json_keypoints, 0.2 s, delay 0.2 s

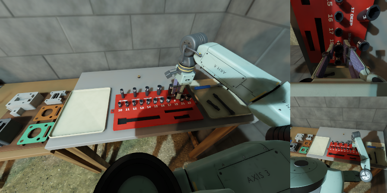R 590 -240 73, 0 0 -100, 100 -2 0, 25. Base. Camera 235 -13 459, 68 -11 -73, -16 -99 0
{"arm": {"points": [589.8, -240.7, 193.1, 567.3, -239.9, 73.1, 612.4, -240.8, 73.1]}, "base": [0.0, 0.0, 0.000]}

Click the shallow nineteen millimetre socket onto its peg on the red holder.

{"arm": {"points": [589.1, -240.0, 183.3, 579.1, -239.7, 63.3, 599.7, -240.1, 63.4]}, "base": [0.1, 0.0, 0.000]}
